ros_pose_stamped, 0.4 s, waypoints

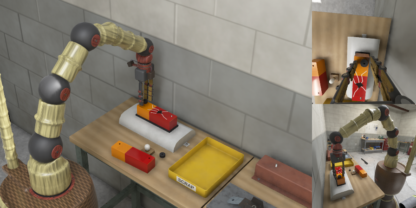R 647 126 136, -1 0 -100, 97 24 -1, 45. Camera -635 -1319 1460, 56 60 -57, 73 -68 0
pose: {position: {x: 0.6469, y: 0.1257, z: 0.1361}, orientation: {x: -0.616, y: -0.788, z: 0.004, w: 0.004}}
gripper: {position: 0.0450}

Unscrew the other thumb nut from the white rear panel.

pose: {position: {x: 0.6469, y: 0.1259, z: 0.1344}, orientation: {x: -0.616, y: -0.788, z: 0.000, w: 0.003}}
gripper: {position: 0.0050}
